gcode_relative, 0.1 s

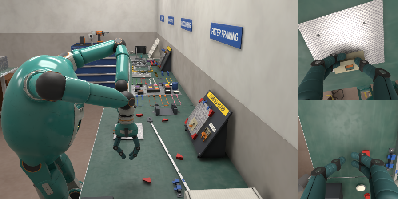R 384 -353 115, 0 0 -100, 100 1 0, 13, tips 0 -15 146, 12 14 146, -12 15 146. L 350 124 47, -1 3 -100, -29 -96 -2, 27, tips 0 24 145, 12 -13 144, -12 -27 147. Base. Camera 410 -1377 676, 6 95 -30, 100 -6 0

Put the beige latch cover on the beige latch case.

T1 G91 G1 X0.0 Y0.0 Z0.0 A0.0 B0.0 C0.0 S12.9
T2 G91 G1 X-0.1 Y-0.1 Z-0.8 A0.0 B0.0 C0.0 S11.5
T2 M100 (index) 0.0 1.4 -0.2
